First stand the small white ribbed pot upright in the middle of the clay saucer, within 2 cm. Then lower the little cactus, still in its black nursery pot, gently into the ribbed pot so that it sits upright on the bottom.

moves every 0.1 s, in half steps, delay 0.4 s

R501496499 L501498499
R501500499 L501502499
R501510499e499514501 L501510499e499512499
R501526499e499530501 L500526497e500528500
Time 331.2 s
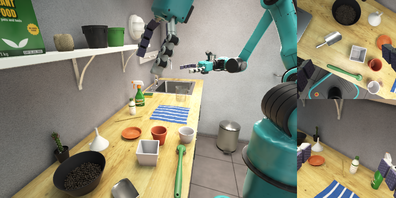C522 R553542468402507479479499598116e637463426 L499513341457590507471478593116e631465318

R501542499e500546500 L501542499e500544500
R500554497e497556506 L501554499e500552500
R500562497e495562513 L503564497e500556500
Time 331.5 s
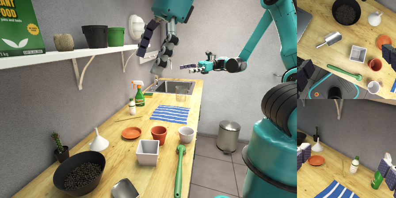C522 R553542468402507479479499598116e637463426 L499513342457590507471478593116e631465318

R500560497e497560508 L503562497e500556500
R501556499e497558506 L500556497e500554500
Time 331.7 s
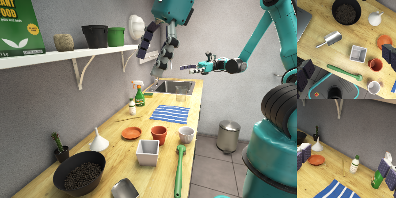C522 R553544468402507479479499598116e636464426 L499515342457590507471478593116e631466318

R501552499e499556501 L500550497e497554500
R501552499e500556500 L500550497e497554500
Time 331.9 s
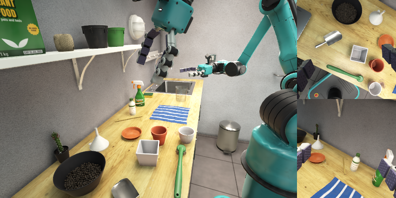C522 R553547468402507479479499598116e636469426 L499518342457590507471478593116e631470318

R501550499e500556500 L501552499e500554500
R501552499e499556501 L501554499e500554500
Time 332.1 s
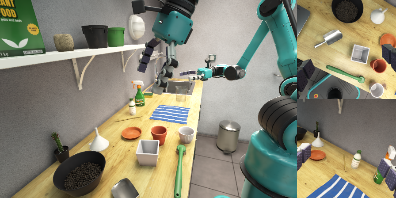C522 R553554468402507479479499598116e636474427 L499525342457590507471478593116e631475318

R501550499e500554500 L501552499e500554500
R501550499e499554501 L501552499e500554500
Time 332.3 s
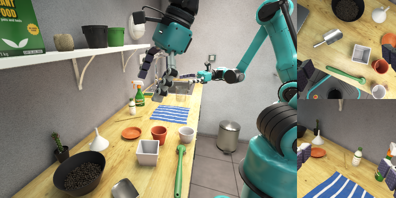C522 R553558468402507479479499598116e636479427 L499530342457590507471478593116e631480318

R501550499e500554500 L501550499e500554500
R500552497e499556501 L501552499e500554500
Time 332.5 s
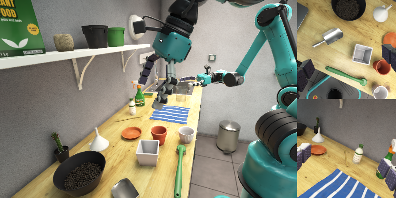C522 R553562468402507479479499598116e636483427 L499533341457590507471478593116e631484318

R500548497e500554497 L502548496e500554500
R500538497e503546489 L502538496e497552500
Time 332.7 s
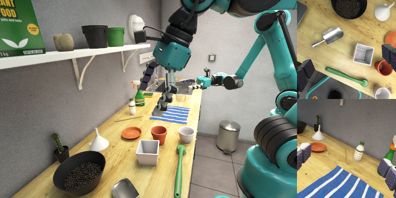C522 R553567468402507479479499598116e636488427 L499539342457590507471478593116e631489318

Re505530490 L500522497e497536500
L501508499
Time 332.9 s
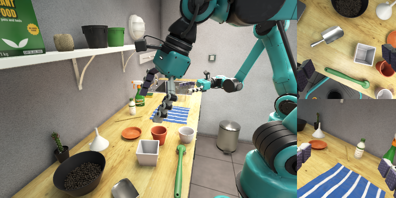C522 R553572468402507479479499598116e636492427 L499543342457590507471478593116e631493318

R503500497 L501500499
hold
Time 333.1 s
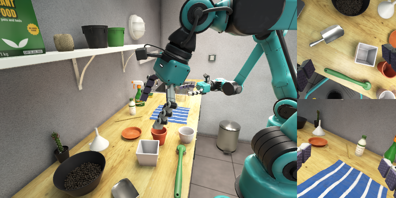C522 R553576468402507479479499598116e636497427 L499548342457590507471478593116e631498318

hold
hold
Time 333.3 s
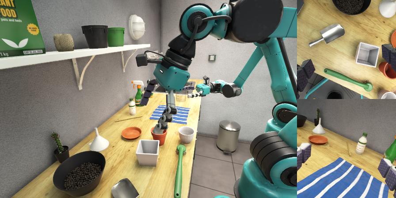C522 R553579468402507479479499598116e636500426 L499550341457590507471478593116e631502318

hold
R502496487502500496500
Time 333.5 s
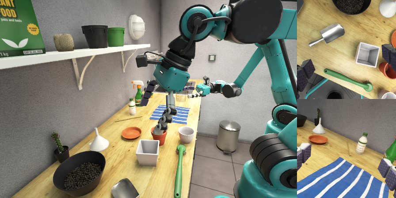C522 R553579468402507479479499598116e637500425 L499551341457590507471478593116e631502318

R501496472502500493496
R500496442503502483500
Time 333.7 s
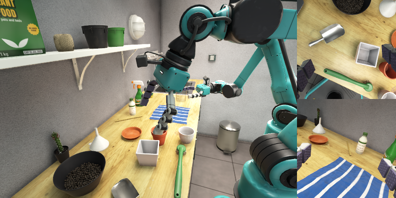C522 R553579468402507479479499598116e637500425 L499551342457590507471478593116e631502318

R498496414505502476492
R499498388506502469500
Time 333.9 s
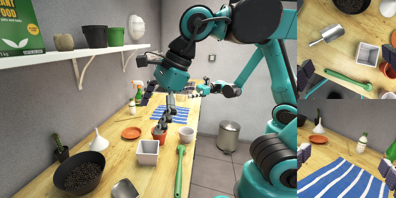C522 R553579468402507479479499598116e637500425 L499551341457590507471478593116e631502318

R499502371507502466496
R501510364507502463500
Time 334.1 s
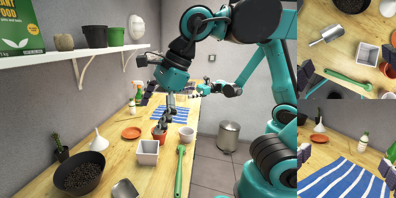C522 R553579466403510479479499598116e637499424 L499551342457590507471478593116e631502318

R502516360507502463496
R504524361507502466500
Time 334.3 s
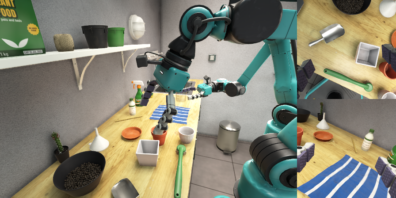C522 R553579459403517480480499598108e639496417 L499551342457590507471478593116e631502318

R504530364506502469497
R504536367505502470500
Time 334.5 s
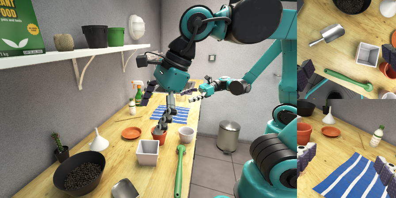C522 R552579448406527481480500598104e643492405 L499551341457590507470479593116e631502318

R502540368506502472497
R503542378505502473500
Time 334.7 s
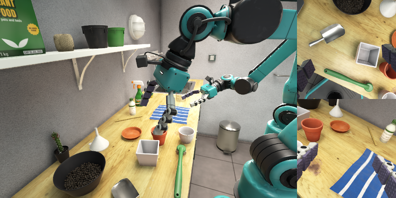C522 R552581437409537482481500598100e649490391 L499551341457590507470479593116e631502318

R501540391505502479500
R502530418502500484500
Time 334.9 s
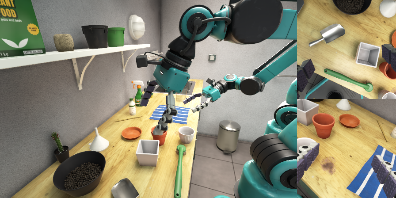C522 R552584425413546484482500598096e656490381 L499551341457590507470479593116e631502318

R501520443502500490500
R501510469
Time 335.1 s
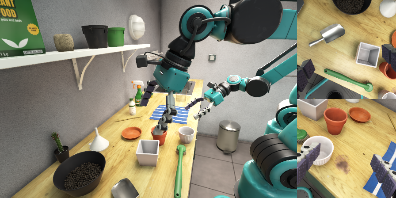C522 R552587417416552485482500598093e665492375 L499551341457590507470479593116e631502318

hold
hold
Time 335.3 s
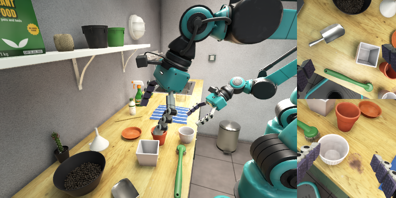C522 R552591406420559487483499599093e672493374 L499551341457590507471478593116e631502318

hold
hold
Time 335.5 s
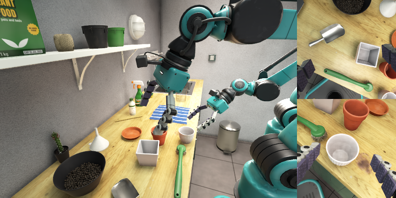C522 R552593401422561487483499599093e675494376 L499551341457590507471478593116e631502318

hold
R501498499
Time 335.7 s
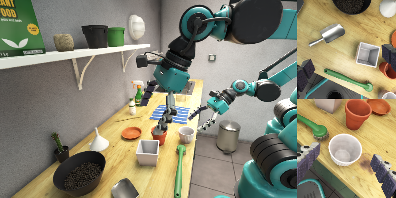C522 R552593400422561487483499599093e675494376 L499551341457590507471478593116e631502318

hold
hold
R497504497499500499500
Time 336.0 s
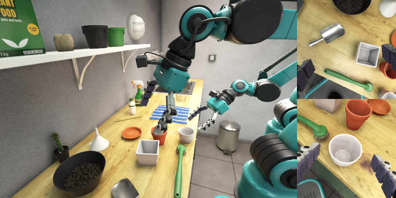C522 R552593400422561487483499599093e675494376 L499551341457590507471478593116e631502318

R489514497
R475528494
R463540493
R463540493
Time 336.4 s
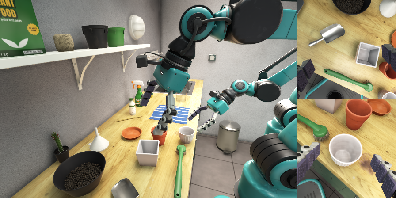C522 R552594400422561487483499599093e675494376 L499551341457590507471478593116e631502318

R469534494
R479524495
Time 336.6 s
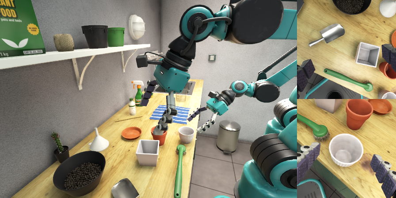C522 R551594400422562487483500599093e673493377 L499551341457590507471478593116e631502318

R487516495
R493508496
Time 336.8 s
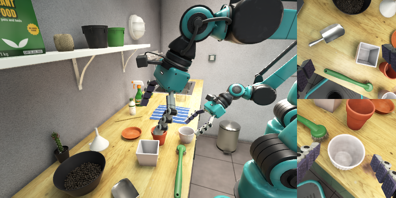C522 R547599399422561487483500599093e665491381 L499551341457590508471478593116e631502318

hold
hold
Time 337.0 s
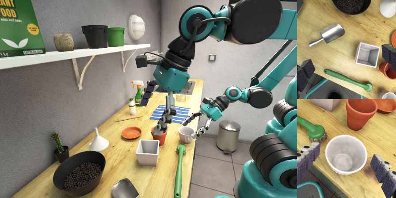C522 R545602399422561487483500599093e656490385 L499551341457590507471478593116e631502318

hold
R501498501
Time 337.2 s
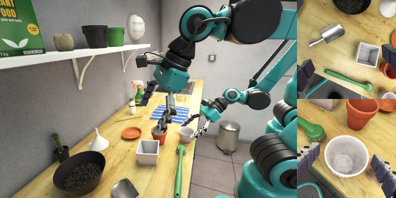C522 R544603399422562487483500599093e651490387 L499551341457590507471478593116e631502318

hold
R501498501500500500477
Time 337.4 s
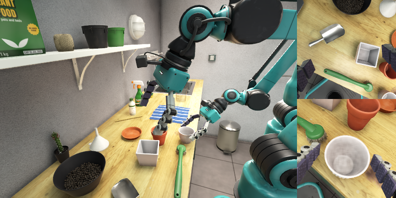C522 R543604399422562487483500599093e650490387 L499551341457590507471478593116e631502318

hold
hold
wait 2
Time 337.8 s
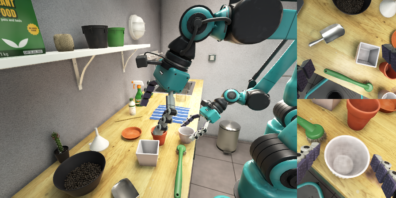C522 R543604399423562487483500599093e649490387 L499551341457590507471478593116e631502318

hold
R501492499
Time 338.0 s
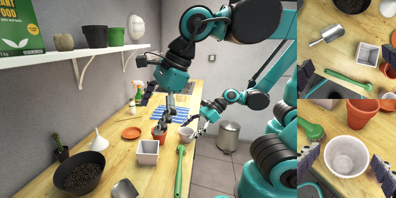C522 R543604399423562487483500599088e649490388 L499551341457590507471478593116e631502318

R501482499
R501462499
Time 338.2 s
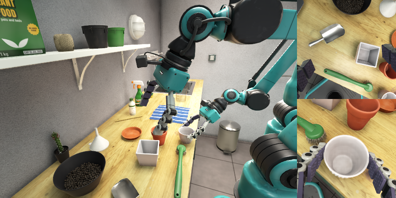C522 R543604399423562486483500599073e649490388 L499551341457590507471478593116e631502318

R500436500
R489412503
R470394506
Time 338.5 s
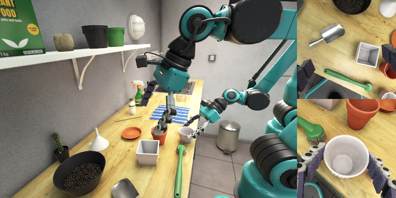C522 R543604399423562487483500599073e650490387 L499551341457590507471478593116e631502318

R445396511
R416410519500498503500
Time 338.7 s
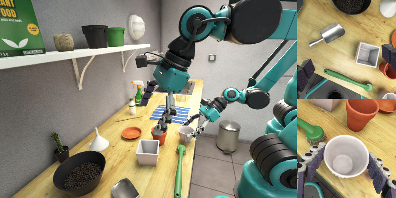C522 R543602399423562486483500599073e653490386 L499551341457590507471478593116e631502318

R393434524
R378460528
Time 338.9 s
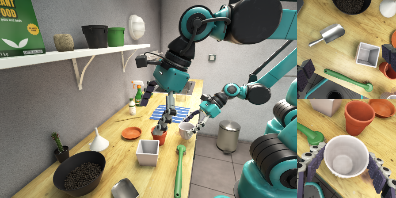C522 R543595399423562486483500599073e663491383 L499551341457590507471478593116e631502318

R373480529
R372492531
